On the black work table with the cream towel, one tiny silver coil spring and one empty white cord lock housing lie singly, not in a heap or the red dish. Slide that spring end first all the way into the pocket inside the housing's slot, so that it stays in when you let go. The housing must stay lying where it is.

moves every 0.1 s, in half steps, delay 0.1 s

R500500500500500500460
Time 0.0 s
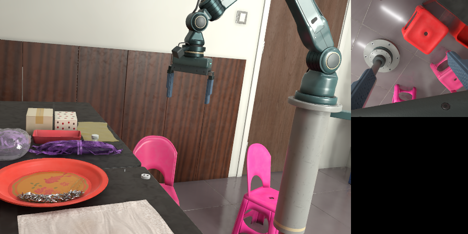C514 R515551511500600500407500536110

R488508494500516500460
R474518483500542500460
R464526477500558500500
R460530476500562500460
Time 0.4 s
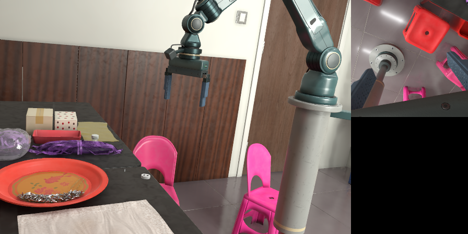C514 R511554508500600500419500558087

R460530476500564500460
R460530476500564500460
R460530478500564500460
R462528478500564500475
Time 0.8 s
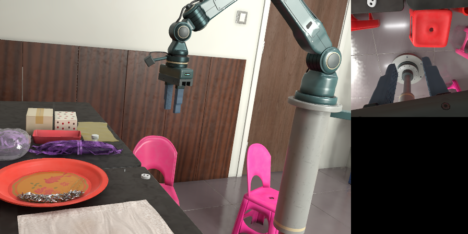C514 R502561503501600500454500589020

R462528478500564502500
R464530477500564502500
R465530479498564500500
R465530479498564500500
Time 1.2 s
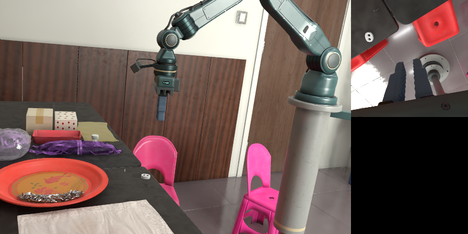C514 R494567499500600500500500600013

R465530479500564500500
R466530477500564500500
R468530478500564500500
R469532480500564502500
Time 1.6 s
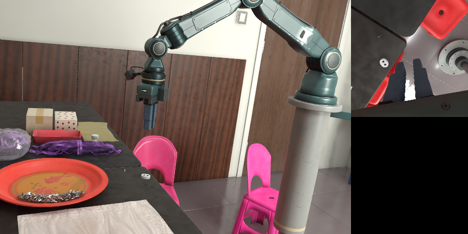C514 R487573494501600500545500589013

R469536480500564502500
R471536480500564500500
R473538481500564500500
R475538481500564500500
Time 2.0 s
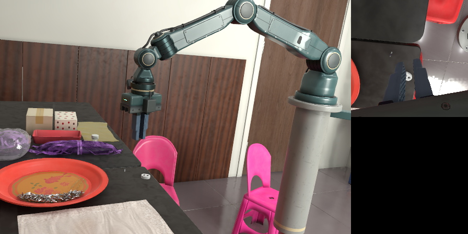C514 R481581490500600500581499559013

R480542482500562500500
R482544484498562502500
R485544487498554502500
R487538489500540500500
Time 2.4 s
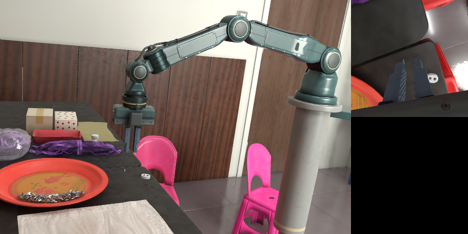C514 R477590486500600500598500518013

R492528492500522500500
hold
hold
R498498500500500500500
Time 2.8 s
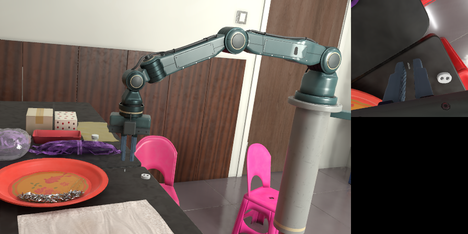C514 R476594485500600500600500509013

hold
hold
hold
R500502500
R500506498
